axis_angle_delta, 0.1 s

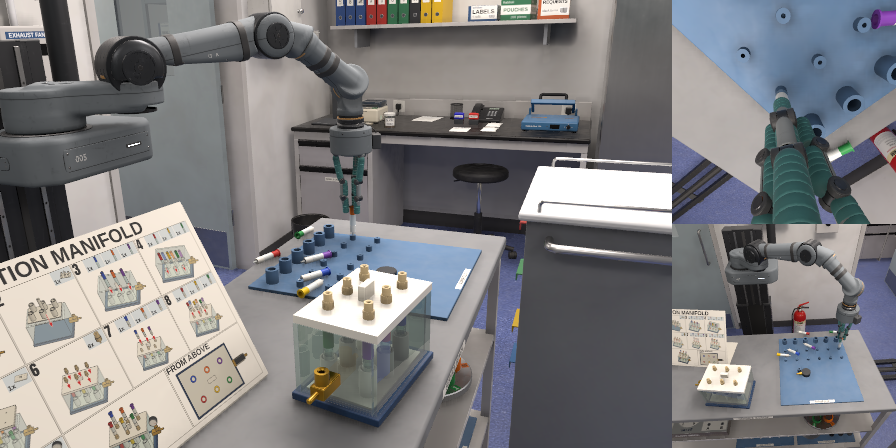R 439 524 94, 0 1 -100, 3 -100 -1, 17. Base. Camera 967 -756 509, -39 87 -31, 92 40 -3

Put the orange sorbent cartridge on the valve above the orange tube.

position: 1.1 -2.1 3.0; rotation: -0.83 0.53 0.13 0.1; gripper: 1.0
base: 0.0 0.0 0.0
